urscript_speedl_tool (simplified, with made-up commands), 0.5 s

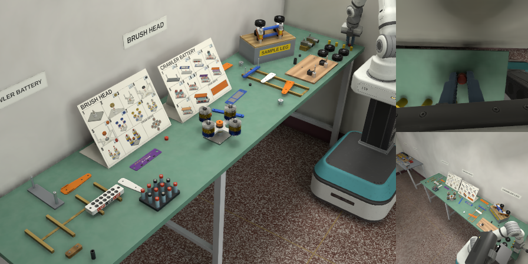R 894 1222 2624, 10 98 17, 85 0 -53, 16. Base. Camera 1239, 0 58 82, 100 0 0

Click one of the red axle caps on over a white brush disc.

speedl(in_tool([0.028, -0.002, -0.158, 0.00, 0.00, 0.00]), a=5)
rq_move(255)
set_base([0.000, 0.000, 0.000])
